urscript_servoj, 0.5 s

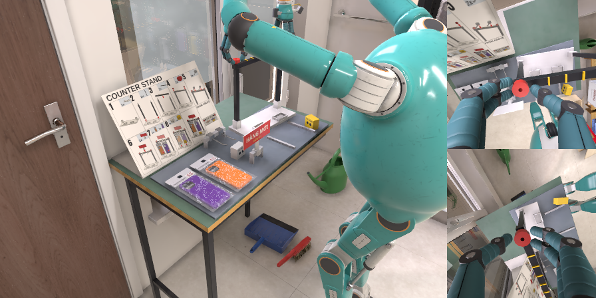R joints 123 57 -93 80 -64 91 71, 526 -166 311, 0 0 -100, -91 41 0, 29, tips 0 -24 145, 12 22 146, -12 22 147. L joints 113 41 -72 66 -78 101 -58, 553 85 309, 1 0 -100, -33 -95 0, 28, tips 0 23 145, 12 -22 146, -12 -22 146. Torso joints 467. Base. Camera -206 1001 713, 56 -61 -55, -75 -66 -3
servoj([2.1407, 0.9892, -1.6174, 1.3982, -1.1154, 1.5857, 1.2404]) # right
rq_move(197) # right
set_thumb([0.000, -0.024, 0.145]) # right
set_index([0.012, 0.022, 0.146]) # right
set_middle([-0.012, 0.022, 0.147]) # right
servoj([1.9756, 0.7128, -1.2611, 1.1530, -1.3575, 1.7679, -1.0061]) # left
rq_move(197) # left
set_thumb([0.000, 0.023, 0.145]) # left
set_index([0.012, -0.022, 0.146]) # left
set_middle([-0.012, -0.022, 0.146]) # left
set_torso([0.467])
set_base([0.000, 0.000, 0.0000])

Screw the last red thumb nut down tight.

servoj([2.0754, 0.9834, -1.5158, 1.4005, -1.1779, 1.6307, 0.3381]) # right
rq_move(196) # right
servoj([1.9978, 0.7158, -1.3181, 1.1438, -1.3186, 1.7361, 0.0389]) # left
set_thumb([0.000, 0.024, 0.145]) # left
set_index([0.012, -0.023, 0.146]) # left
set_torso([0.468])
set_base([0.000, 0.000, -0.0001])
